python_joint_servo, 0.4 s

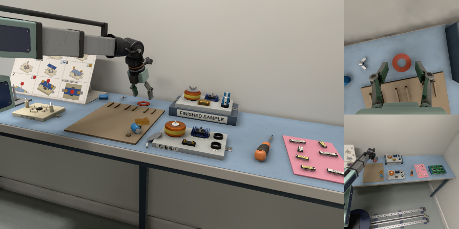R joints -65 83 106 107 6 -62 163, 344 690 44, 7 37 -93, 99 -17 0, 66. Torso joints 699. Base. Camera 734 -294 388, -23 90 -38, 96 27 6
arm.servo_j([-1.140, 1.445, 0.106, 0.107, 0.105, -1.076, 2.850])
arm.gripper.move(0.066)
torso.move(0.699)
base.move(0.000, 0.000, 0.000)

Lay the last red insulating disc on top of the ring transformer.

arm.servo_j([-1.144, 1.405, 0.115, 0.115, 0.107, -1.036, 2.849])
